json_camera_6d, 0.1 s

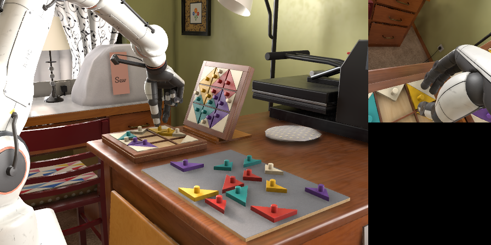R -82 -13 1277, 1 96 27, 25 -26 93, 26, tips 21 43 177, 34 90 178, 9 91 178, -14 59 84, -31 57 77. Camera 371, 0 -97 -24
{"arm": {"position": [-0.082, -0.013, 1.277], "rotation": [-0.967, -0.063, 0.245, 0.253, -0.262, 0.931], "gripper": 0.026, "thumb": [0.021, 0.043, 0.177], "index": [0.034, 0.090, 0.178], "middle": [0.009, 0.091, 0.178], "ring": [-0.014, 0.059, 0.084], "little": [-0.031, 0.057, 0.077]}}

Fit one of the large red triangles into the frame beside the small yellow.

{"arm": {"position": [-0.071, -0.021, 1.251], "rotation": [-0.965, -0.057, 0.256, 0.262, -0.262, 0.929], "gripper": 0.029, "thumb": [0.022, 0.041, 0.177], "index": [0.034, 0.091, 0.178], "middle": [0.009, 0.091, 0.178], "ring": [-0.014, 0.057, 0.091], "little": [-0.030, 0.057, 0.082]}}
